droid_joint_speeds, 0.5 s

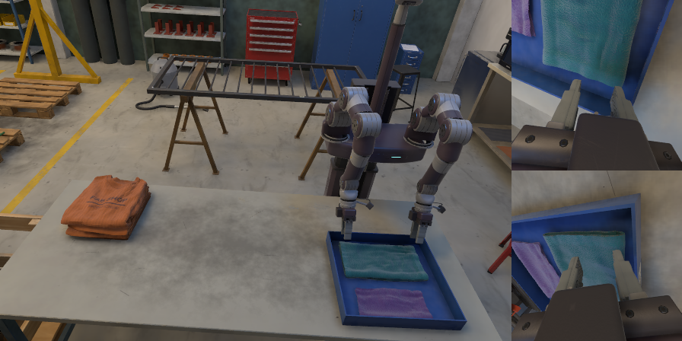R joints -8 42 46 103 0 -35 98, 398 -141 912, 41 6 -91, -91 1 -41, 44. L joints -5 43 44 106 0 -37 -85, 394 158 911, 41 -4 -91, -91 0 -41, 44. Torso joints 876. Base. Camera 1428 -529 1952, -81 -1 -58, -4 100 5

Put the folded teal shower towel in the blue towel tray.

[-0.01, -0.24, -0.02, 0.21, 0.00, 0.05, 0.00, 0.36, 0.00, -0.25, -0.02, 0.21, 0.00, 0.05, 0.00, 0.36, 0.000, 0.000, 0.000, 0.000]
